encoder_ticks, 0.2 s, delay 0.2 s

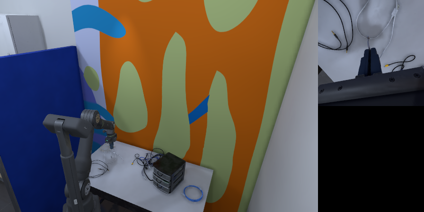R joints 29 41 81 0 57 106, 524 -276 150, 0 0 -100, 71 -71 0, 3. Camera -946 -96 1227, 84 -35 -42, -37 -93 4
2374,2519,2973,2046,2702,3258,3

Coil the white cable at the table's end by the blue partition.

2363,2581,2900,2050,2709,3515,4
